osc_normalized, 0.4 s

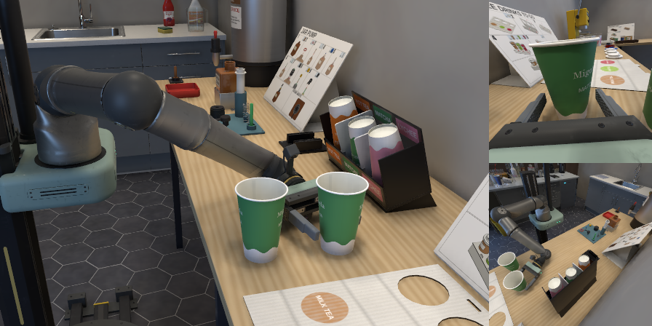R 536 -441 42, 30 -94 -14, -95 -31 0, 92. Camera 180 -1163 502, 23 89 -39, 97 -25 0

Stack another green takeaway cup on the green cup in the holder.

[0.015, -0.042, -0.014, -0.013, 0.000, 0.006, -0.67]
